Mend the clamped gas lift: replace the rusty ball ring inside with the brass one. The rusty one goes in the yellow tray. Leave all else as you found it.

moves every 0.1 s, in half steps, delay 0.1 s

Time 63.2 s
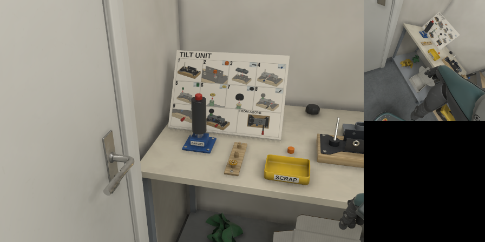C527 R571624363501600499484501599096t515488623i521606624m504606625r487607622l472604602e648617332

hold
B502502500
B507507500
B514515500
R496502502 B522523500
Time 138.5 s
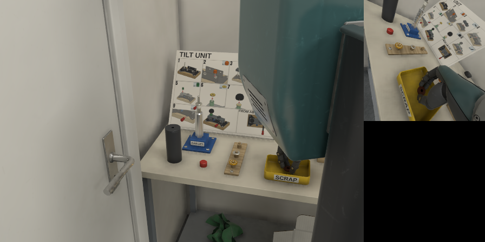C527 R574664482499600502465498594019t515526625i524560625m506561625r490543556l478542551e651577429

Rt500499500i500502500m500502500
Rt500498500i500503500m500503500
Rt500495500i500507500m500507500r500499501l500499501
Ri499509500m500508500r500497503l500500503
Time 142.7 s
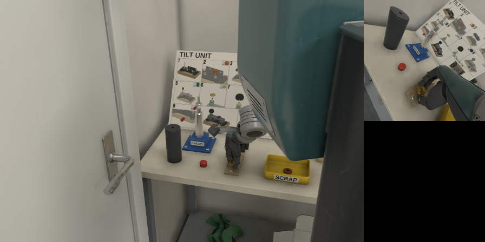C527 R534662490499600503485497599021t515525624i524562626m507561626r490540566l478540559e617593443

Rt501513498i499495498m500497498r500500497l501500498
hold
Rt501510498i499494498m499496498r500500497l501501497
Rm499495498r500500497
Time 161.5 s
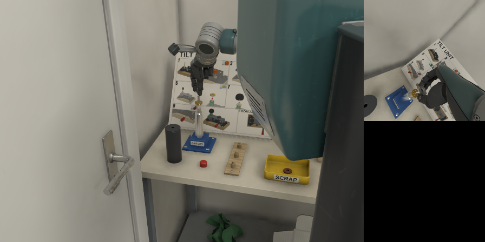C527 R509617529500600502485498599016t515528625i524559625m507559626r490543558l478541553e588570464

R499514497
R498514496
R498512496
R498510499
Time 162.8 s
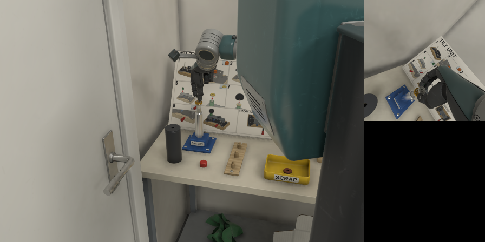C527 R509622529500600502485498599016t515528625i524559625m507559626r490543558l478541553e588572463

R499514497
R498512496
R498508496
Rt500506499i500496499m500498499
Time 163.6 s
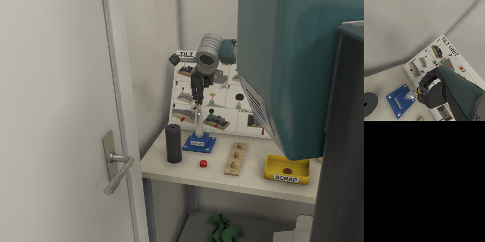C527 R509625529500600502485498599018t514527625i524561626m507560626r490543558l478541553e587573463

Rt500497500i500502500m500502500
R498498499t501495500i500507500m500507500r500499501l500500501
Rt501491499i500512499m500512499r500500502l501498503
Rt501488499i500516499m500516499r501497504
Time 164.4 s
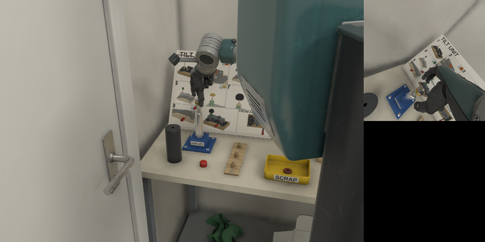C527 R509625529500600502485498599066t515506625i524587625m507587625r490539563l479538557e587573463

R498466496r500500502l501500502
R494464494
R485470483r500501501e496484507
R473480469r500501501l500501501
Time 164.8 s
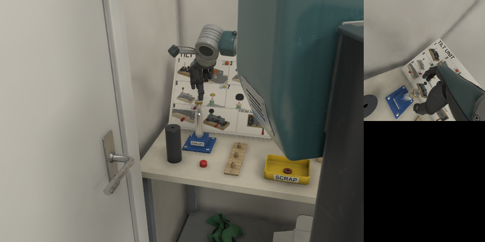C527 R509618528500600502485498599070t515504624i524589625m507589625r490539565l479538559e588571464

R456496453t500501500
R445510441
R440522434
R440530434
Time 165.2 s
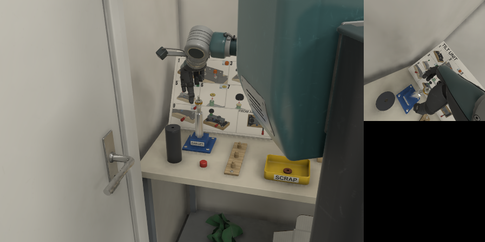C527 R499618519500600503485497599070t515504624i524589625m507589625r490540566l479539560e584571463

R446538440
R454542452
R469540466e474514486
R484532480
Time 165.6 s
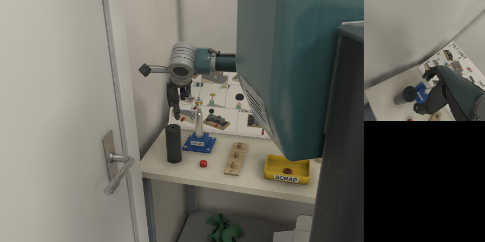C527 R488627507500600503485497599070t515504624i524589625m507589625r490540566l479539560e574577459

R494518491
hold
hold
hold
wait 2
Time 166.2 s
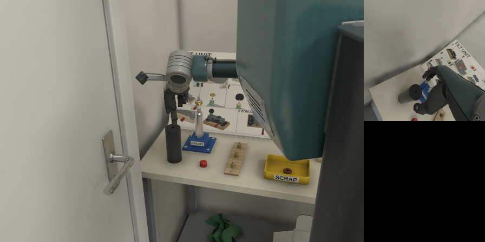C527 R488629506500600503485498599070t515504624i524589625m507589625r490540566l479539560e573577458

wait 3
R499520497
R499542497
R499558497e492504495
R498558499e489498498
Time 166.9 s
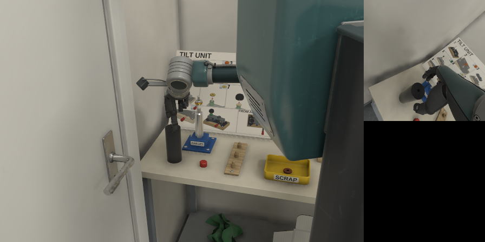C527 R488637506500600502485498599070t515504624i524589625m507589625r490540566l479539560e572579457

R498548499e490502496
R498536496
R499518497
R501506498
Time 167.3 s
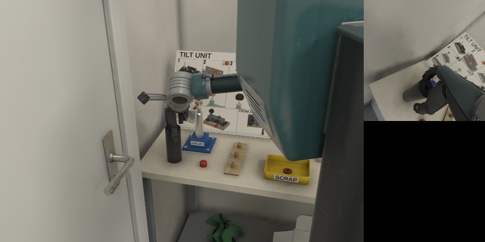C527 R487644506500600503485498599070t515504624i524589625m507589625r490540566l479539560e571580456

hold
Rt500503500i500496500m500497500
Rt500505500i500494500m500495500
Rt500505500i500494500m500495500
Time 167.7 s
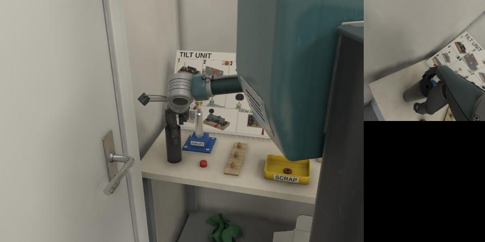C527 R487645506500600503485497599064t515507624i524586625m507587625r490540566l479539560e571580456

Rt500505500i500494500m500495500
Rt500505500i500495500m500495500
Rt500504500i500495500m500495500
Rt500504500i500495500m500495500
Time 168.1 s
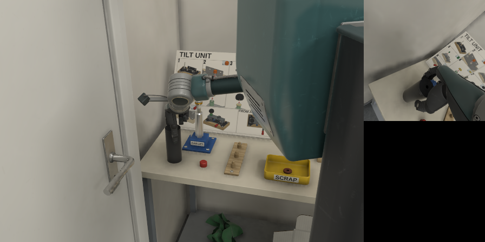C527 R487645506500600503485497599052t515513624i524579625m507580625r490540566l479539560e571580456

Rt500504500i500495500m500495500
Rt500504500i500501500m500495500
Rt500504500i500502500m500495500
Ri500498500m500498500
Rt500510498i499493499m499495498r500500498l500500498
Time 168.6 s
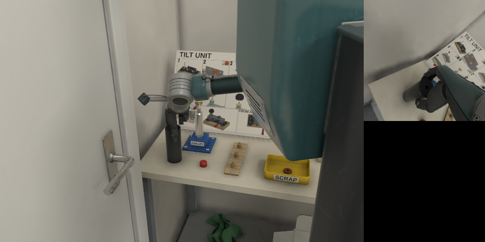C527 R487645506500600503485497599046t515516625i524578625m507576626r490540566l479539560e571580456

Rt501518497i499490499m499491497r500500497
Rt501519496i499490499m500490497r500500497l501500497
Rt501520496i499489499m500489497r500500497
Rr500500497l501501497
R499498497r500500497
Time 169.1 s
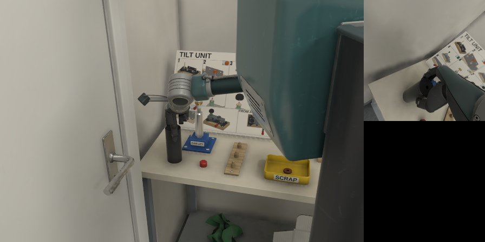C527 R488645506500600503485497599042t515518624i524576625m506575625r490540563l479539557e571580456

Rr500500497l500500498
Rr500500497l500500498
R499496497
R499486497r500501498l500501498
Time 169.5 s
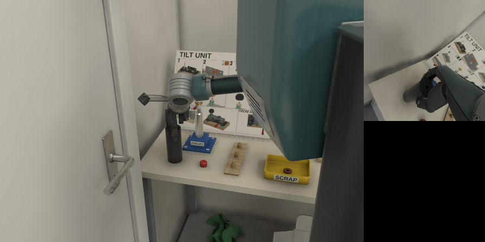C527 R488645506500600503485497599042t515518624i524575626m506575625r490540559l479540554e571580456

R499474497
R498460499
R501450498r499501499l500501499
R501438498
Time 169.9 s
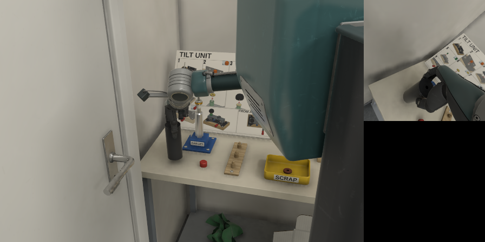C527 R487639506500600503485497599042t515518624i524575626m506575625r491541557l479541552e572578458

R503426499
R505414503i499490498r500502499e512462522
R508404505e513456525
R513400513e516456524
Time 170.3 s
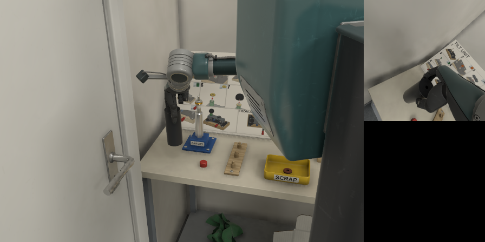C527 R488623507500600503485497599042t515518624i524575626m506575625r490543556l478542551e575571462

R520404517500500500500e517458522
R528408527e524454522
R535412534
R546422543
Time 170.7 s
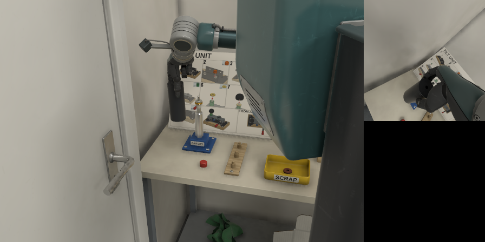C527 R492606511500600503485497599042t515517624i524575625m506575625r490543556l478542551e579564466

R552436549
R556456554
R554476553
R543498541
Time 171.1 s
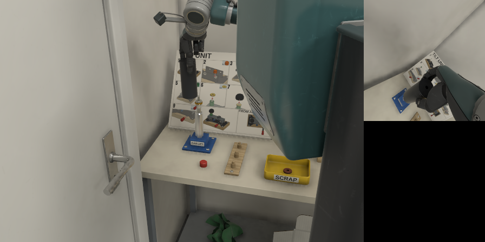C527 R503593521500600502485497599042t515518624i524575625m506575625r490543556l478542551e586558469

R526510526
R511510509
hold
hold
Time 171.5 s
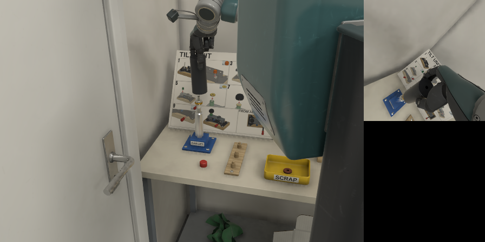C527 R509594528500600502485498599042t515517624i524575625m506575625r490543556l478542551e590558469

R499498497
hold
R499498497
hold
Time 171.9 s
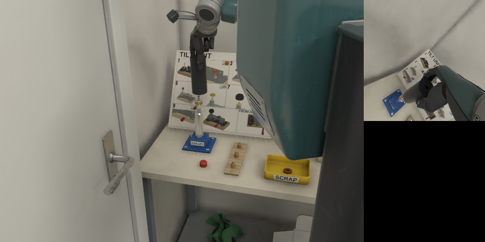C527 R509595528500600502485498599042t515517624i524575625m506575625r490543556l478542551e590558469

hold
R497514498
R495530497e498510496
R495540497e496514495
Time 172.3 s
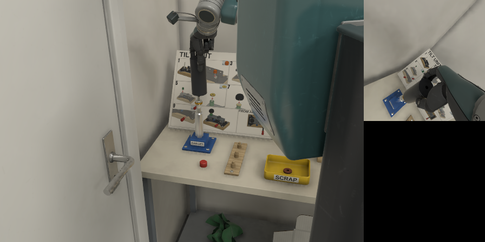C527 R509598528500600502485498599042t515517624i524575625m506575625r490543556l478542551e590559468

R497538498e496516495
R498540496e497520493
R498542496e497518493
R499544497
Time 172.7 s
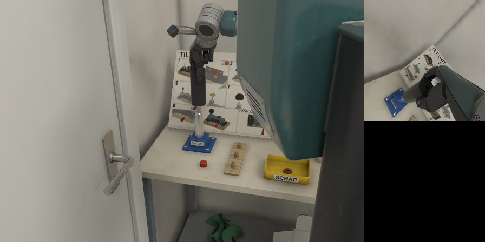C527 R509606528500600502485498599042t515517624i524575625m506575625r490543556l478542551e590562467

R499546497
R499552497
R499556497
R500556496
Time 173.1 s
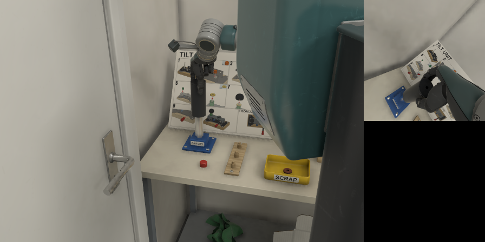C527 R509618528500600502485498599042t515517624i524575625m506575625r490543556l478542551e589568465

R499548497
R499538497
R499530497
R499526497
